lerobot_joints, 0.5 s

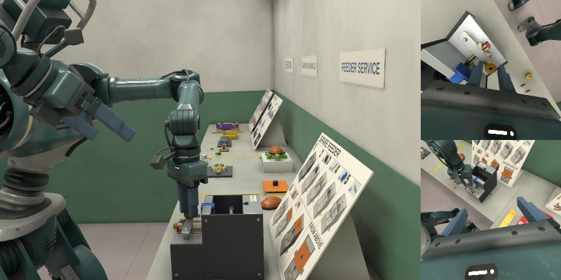R joints -12 67 54 127 -70 90 -21, 343 -336 1161, 51 54 -67, 78 -63 8, 110. L joints 92 5 -103 90 -87 77 -55, 411 -51 925, 0 0 -100, -66 75 0, 32. Torso joints 417. Base. Camera 606 -964 1263, -15 97 -18, 99 14 -4
{"right_j1.pos": -11.9, "right_j2.pos": 67.3, "right_j3.pos": 53.8, "right_j4.pos": 126.8, "right_j5.pos": -69.5, "right_j6.pos": 89.7, "right_j7.pos": -21.1, "right_grip.pos": 100, "left_j1.pos": 92.3, "left_j2.pos": 5.1, "left_j3.pos": -103.2, "left_j4.pos": 89.6, "left_j5.pos": -87.5, "left_j6.pos": 77.3, "left_j7.pos": -54.8, "left_grip.pos": 29, "t1.pos": 416.5, "forward.pos": 0.0, "left.pos": 0.0, "turn_left.pos": 0.0}

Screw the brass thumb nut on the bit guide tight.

{"right_j1.pos": -12.3, "right_j2.pos": 66.6, "right_j3.pos": 53.6, "right_j4.pos": 127.2, "right_j5.pos": -70.0, "right_j6.pos": 89.6, "right_j7.pos": -21.4, "right_grip.pos": 100, "left_j1.pos": 92.7, "left_j2.pos": 4.8, "left_j3.pos": -104.4, "left_j4.pos": 89.5, "left_j5.pos": -87.0, "left_j6.pos": 76.1, "left_j7.pos": 4.5, "left_grip.pos": 29, "t1.pos": 420.5, "forward.pos": -0.1, "left.pos": 0.1, "turn_left.pos": 0.0}
